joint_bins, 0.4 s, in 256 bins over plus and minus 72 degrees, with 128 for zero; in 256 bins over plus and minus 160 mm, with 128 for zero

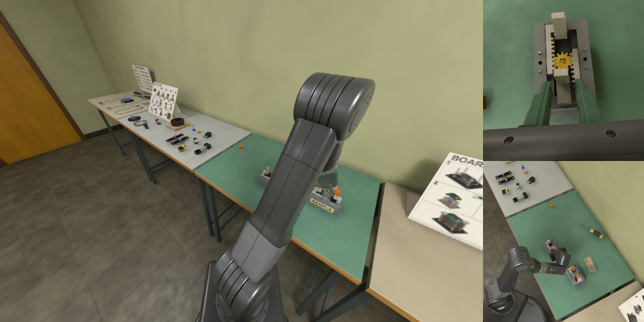R joints 47 36 103 -132 -58 -130, 489 -188 73, 39 50 -77, 78 -62 0, 26. Torso joints 443. Base. Camera -82 -1 618, 79 1 -61, 1 -100 0

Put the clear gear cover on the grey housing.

129 115 132 134 133 141 61 128 128 128 128
